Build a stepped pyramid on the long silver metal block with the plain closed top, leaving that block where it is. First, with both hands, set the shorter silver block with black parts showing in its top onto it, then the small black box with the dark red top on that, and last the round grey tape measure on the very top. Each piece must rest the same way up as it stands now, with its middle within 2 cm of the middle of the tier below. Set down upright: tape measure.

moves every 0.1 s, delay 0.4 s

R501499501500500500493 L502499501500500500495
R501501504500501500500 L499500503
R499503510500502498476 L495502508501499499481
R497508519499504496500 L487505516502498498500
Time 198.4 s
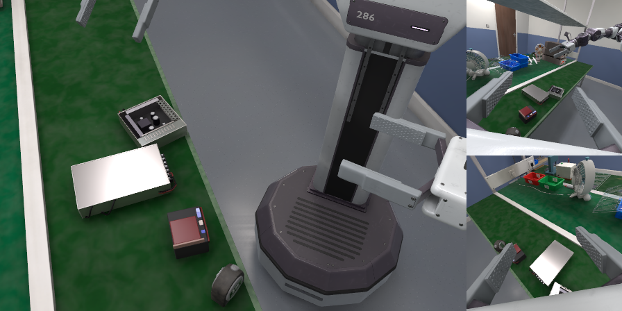C550 R443614420468550419406493533104e486563536 L540602341416507554555512583104e650614340

R494513530499507494462 L480507523503497496472
R491519540499509493500 L472510531504496495500
R489523548498511491460 L466512537504495494469
R488525552498512490463 L463514541505495494500
R488526553498512490460 L462515541505495493468
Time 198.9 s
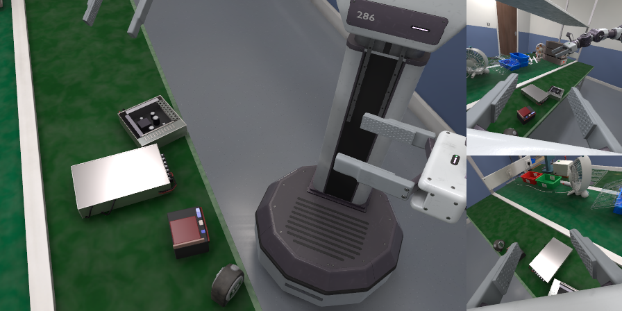C550 R442616425467551420407496536079e488564538 L536604345416508553553510584082e649616341

R489525551499511490462 L462515541505494493500
R490523547499511491461 L462515541505494493469
R492518538500509493500 L463514541505494494500
R495513528500507495500 L463515541505495493476
R497507516500504497500 L463515541505495493500
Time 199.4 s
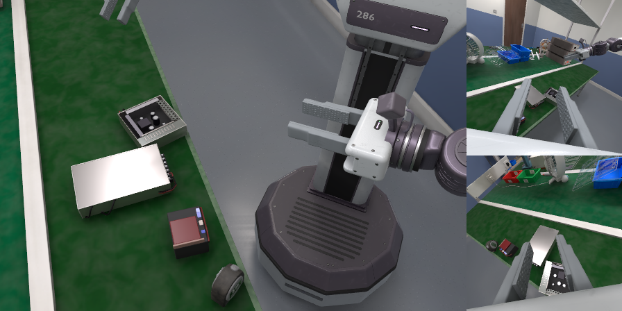C550 R435628449461554426416512553034e502566546 L519610363413513547547498588038e638625343

R499503508 L463515541505495493500
L472511532503495495500e467504510
R502499501500500500500 L486506517e488490497
L498501504e504478486
L503500499500500500500e510472482
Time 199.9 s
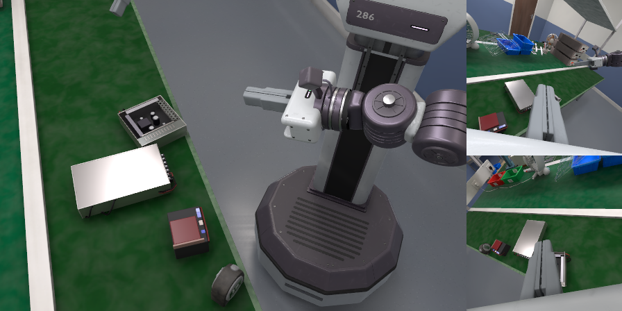C550 R432636463457557430424520562000e508567549 L500618383411520541538485591000e620632347

L503499499e508470484
L499500503501500500500e504472487
L486505516502498498500e483484498
L473511531504496495500
L464514541505495493500
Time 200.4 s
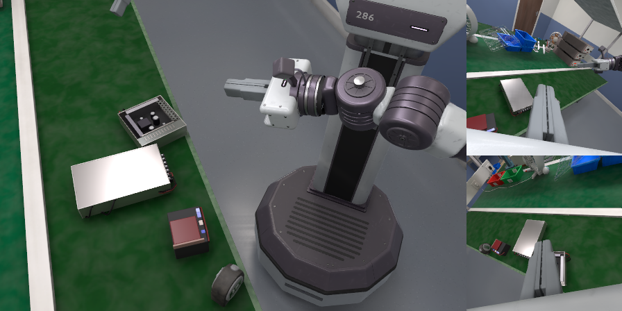C550 R432636463458557430424520562000e509568549 L494620389410522538534481592000e614626345

L462515542505495493500
L463515542504495493500
L464514541505494493500
L464514541505494493500
L464514540505494494500
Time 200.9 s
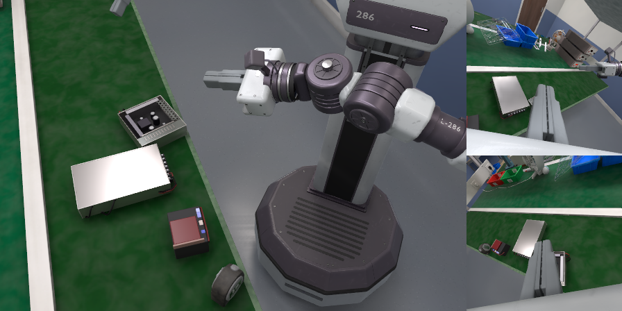C550 R432636463458557430424520562000e508568549 L483624401410526535529474592000e604620346

L467513537504495494500
L472511532504495495500
L480508523502497496500
L488505516502498497500
L495502507
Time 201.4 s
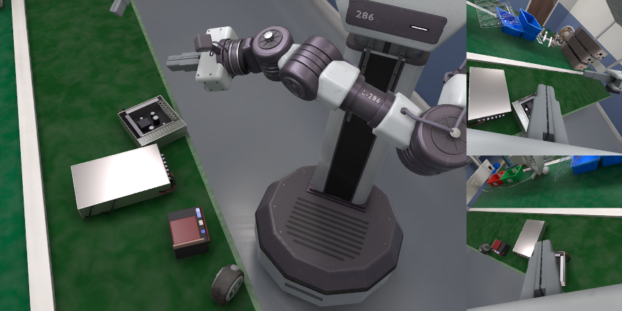C550 R432636463458557430424520562000e508567549 L464632420411534530517464592000e580622360

hold
L501499500
R501499500
hold
hold
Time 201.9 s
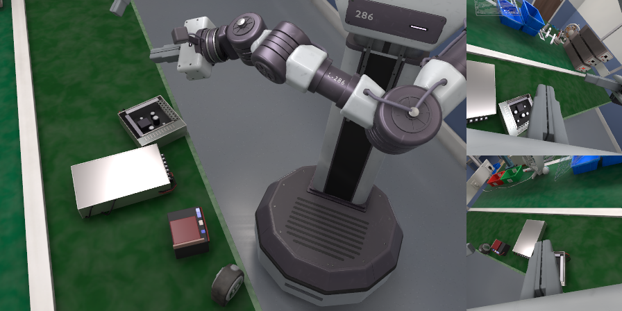C550 R432636463458557430424520562000e509567549 L456635429412538528511460591000e569622371

hold
R503498501 L503498500
hold
hold
L502499501
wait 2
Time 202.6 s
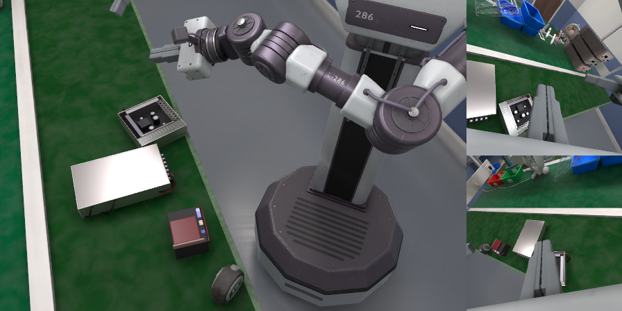C550 R432636463458557430424520562000e508567549 L456635429412538528511460591000e569622371

R501500500 L501500501
R501503500e499508500 L501504501e498505502
R501508501e499513500 L501509501e499510502
R501514501e499518500 L502515500e499516502
R502519501e498521500 L502519500e499519502
R502525500e497524500 L502525500e500523502
R502525500e497524500 L501524500e499523502
R501524500e497524499 L501523500e499523502
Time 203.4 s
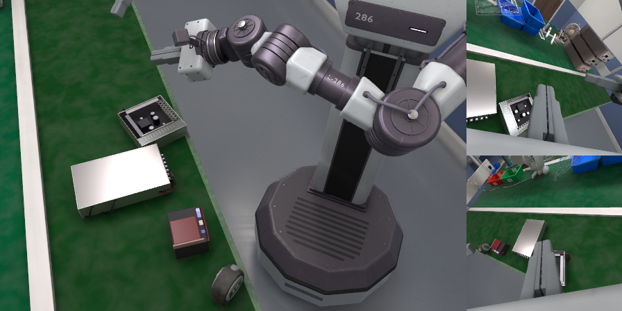C550 R432637463458557430424520562000e509570549 L456637429412538528511460591000e569624371

R501521501e498524500 L501521501e498522501
R501521501e499524500 L502522501e498522501
R501521501e499524500 L502522501e498522501
R502523500e498524499 L502523500e499524501
R502523500e498524499 L501523500e499524502
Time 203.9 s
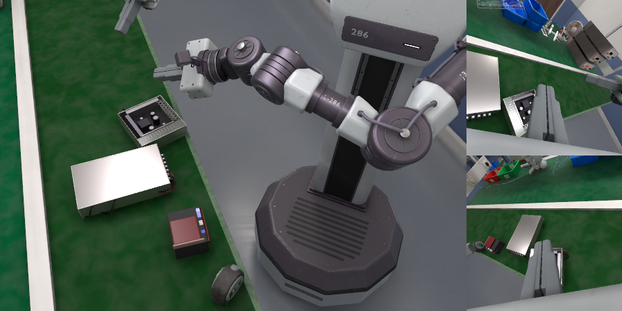C550 R432649463458557430424520562000e508580550 L456648429412538528511460591000e570635371

R502521500e498523500 L501521500e498522502
R501520501e499523500 L501520501e498521502
R501521501e498523500 L501521501e498522501
R501521501e498523499 L501521500e498522501
R501522500e498524499 L501521500e499523501
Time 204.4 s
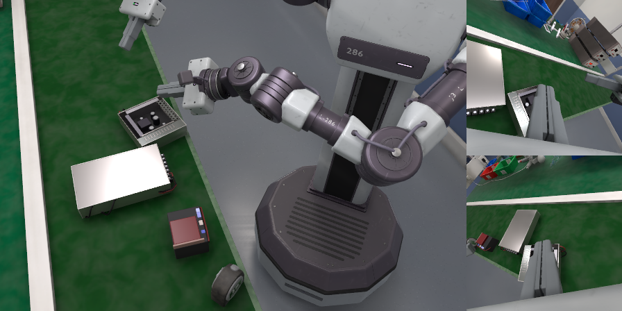C550 R432660463458557430424520562000e508592549 L456660429412538528511460591000e570647371

R501522500e498524500 L502521500e499523501
R502521500e498524500 L502522501e499522501
R502521500e499523500 L501522500e499521501
R501520500e499522500 L501520500e498521501
R501522501e498523499 L501521501e498523501
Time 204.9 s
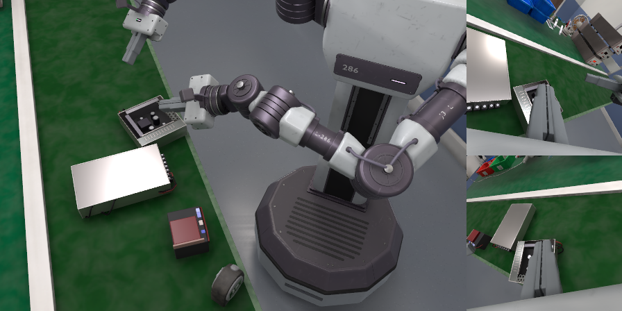C550 R432671463458557430424520562000e508603549 L456671429411537528511460591000e569658371

R501523501e499525500 L501523501e499524502
R501522501e499524500 L501522501e499523502
R501519500e499522500 L502520500e499521501
R501517500e499520499 L502517500e498519500
R502512500e500516499 L501512500e497515500
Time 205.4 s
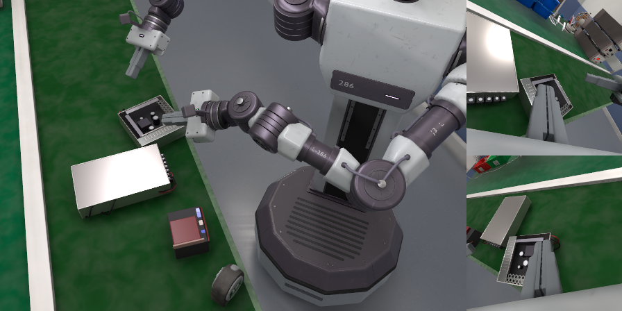C550 R432682463458557430424520562000e508614549 L456682429411537528511460591000e569668371

R502507500e499511499 L501506500
hold
R501499501
hold
hold
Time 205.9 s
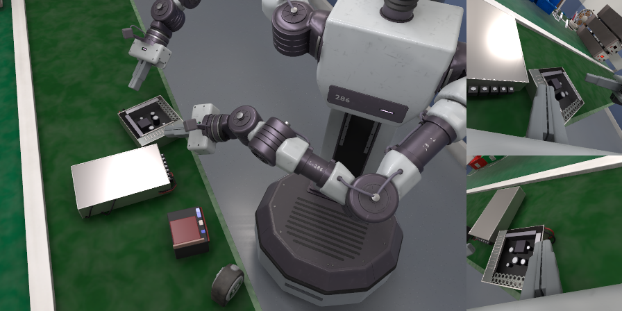C550 R432692463458557430424520562000e509624549 L456691429411537528511460591000e569679371

L501500501
R501500500 L501501501
R501503500 L501503501
R501507499 L500507501
R501514498 L499514502
R502519497 L499520503
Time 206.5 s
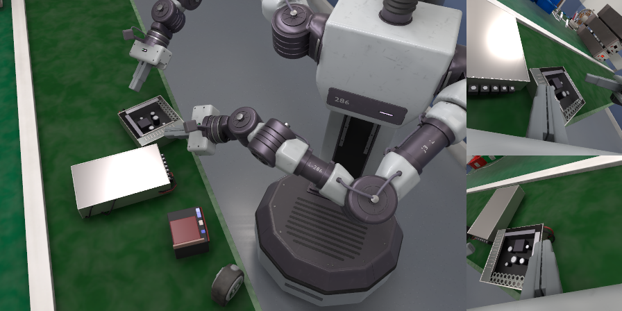C550 R432692463458557430424520562000e509625550 L456692429411537528511460591000e569679371

R503521496 L498522505
R504519495 L496520506
R506514493 L495514508
R506509493 L496508508
R506503494 L497503507
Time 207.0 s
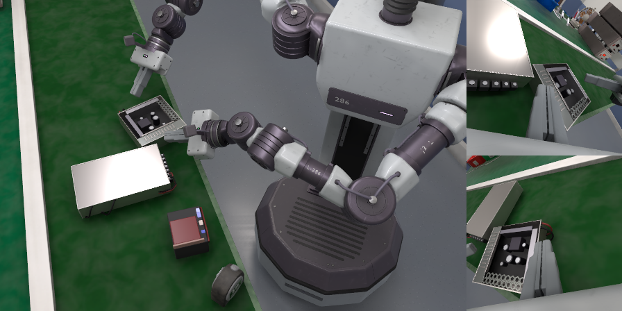C550 R432696463458557430424520562000e507628550 L456696430412538528511460591000e570682372

R505501496 L498500505e494495503
R505500496 L499500505
L499500505
hold
hold
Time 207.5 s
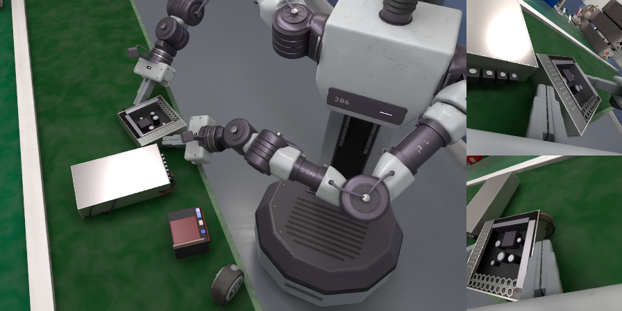C550 R434704460457557430425520563000e505632549 L453703432411537527511460591000e569685376

R504498496 L499498505
R504494496 L499494505
R504487496 L499487505
R505479496 L500478505500500501500
R505471495 L500470505
R504466492499498500500 L500465503500500501500
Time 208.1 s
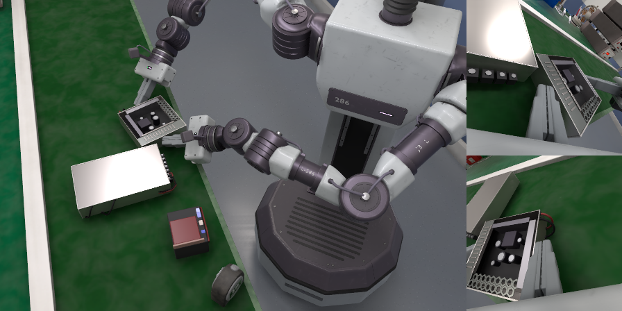C550 R434704460456558431425519563000e505632549 L453703432411538527511460591000e568684375

R502466485499496499500 L499464497500499500500
R500469478499495499500 L498467490501498500500
R497476468499494499500 L497474481501496501500
R495481458499493500500 L495481472501495501500
R493489448499490500500 L495488463500493501500
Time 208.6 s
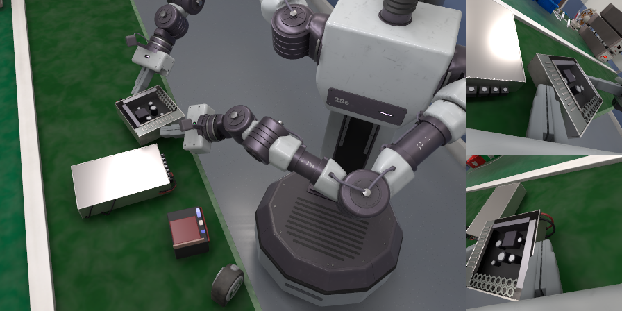C550 R434693459457558431425519563000e507625549 L453693432411538525509460591000e566679374

R492494441499488500500e450510475 L494493457500491501500
R491497438499487500500 L495496456500489501500
R491497436498485500500 L496497456501487501500
R491499437498483500500 L497498459501485500500
R492501439498482500500 L497500462500484500500
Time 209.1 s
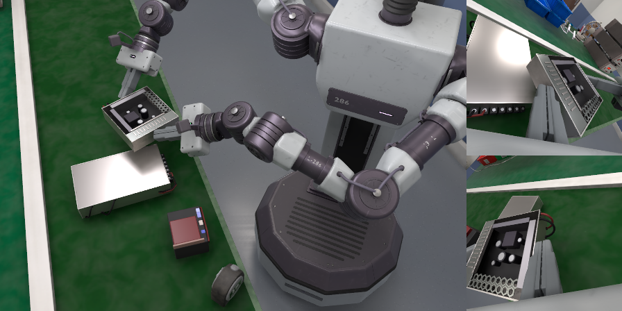C550 R430684443464558427419519555000e496620542 L451684417409538517500460592000e567672370

R494503446499482500500 L498503469500484501500
R497505455499483500500 L499505477500485501500
R500507467499486500500 L500507487501488501500
R502508477498488499500 L499507494501490501500
R504505487 L499505500
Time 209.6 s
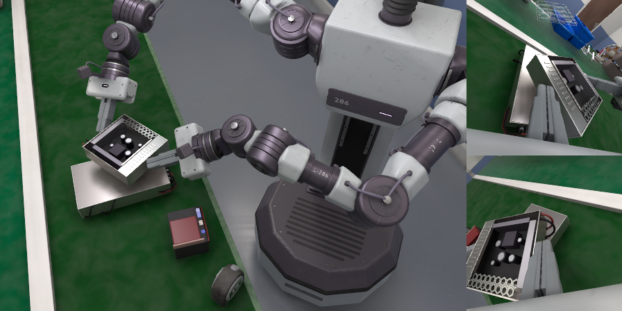C550 R423685414483558420408519534000e472627525 L450685395408538494478461589000e570672365

R505501493499496500500 L499500503500498501500
hold
hold
hold
hold
